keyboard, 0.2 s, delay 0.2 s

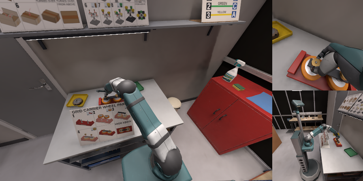R -316 705 629, -30 94 -18, -15 14 98, 15, tips 17 27 123, 15 68 124, 6 45 63. Base. Camera 792, 0 69 72, 100 0 0

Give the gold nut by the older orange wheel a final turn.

> thumb -6 -16 4 index -1 11 2
